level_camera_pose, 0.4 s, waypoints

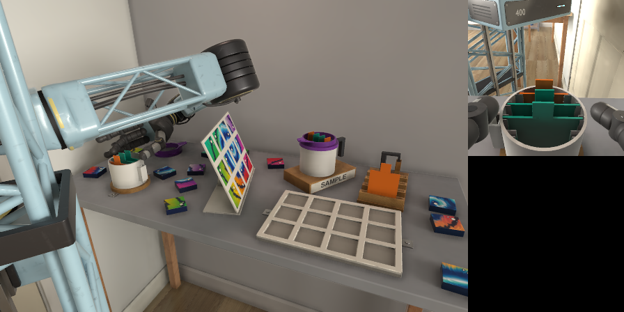R -325 321 834, -45 25 -86, -89 2 46, 95, tips 0 -61 176, 30 107 170, 0 57 178, -30 113 167. Base. Camera 420, -2 39 92, 100 5 0
R419580459455525414411502546095t500500500i500500500m500500500r500500500 B500500500

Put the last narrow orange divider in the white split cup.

R421572461455525414411502546095i500517487r500510492
